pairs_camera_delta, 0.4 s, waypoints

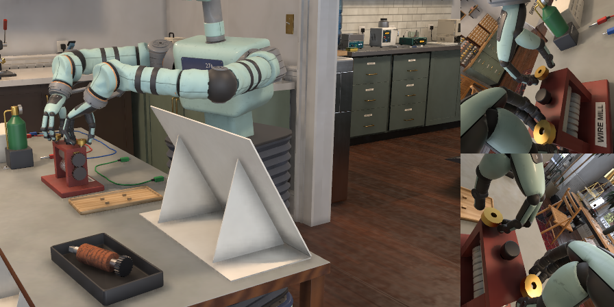R -491 -52 1632, 0 96 26, -31 25 -92, 29, tips 12 17 104, 18 60 106, 3 59 106. L -404 -36 1571, 1 97 24, 99 2 -14, 29, tips 12 -18 104, 18 -60 106, 3 -58 105. Base. Camera 496, 0 -97 -25

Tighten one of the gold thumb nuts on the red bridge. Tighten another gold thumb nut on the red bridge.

R: position x=-2 y=+0 z=+0 rotation rx=-0.5 ry=-47.7 rz=-12.8 grip=+2 thumb thumb_x=+0 thumb_y=-1 thumb_z=+0 index index_x=+0 index_y=+2 index_z=+0 middle middle_x=+0 middle_y=+2 middle_z=+0 | L: position x=-1 y=-1 z=+2 rotation rx=+0.2 ry=-47.8 rz=-11.8 grip=+2 thumb thumb_x=+0 thumb_y=+1 thumb_z=+0 index index_x=+0 index_y=-2 index_z=+0 middle middle_x=+0 middle_y=-2 middle_z=+0 | base forward=+0 left=+0 turn_left=+0.0
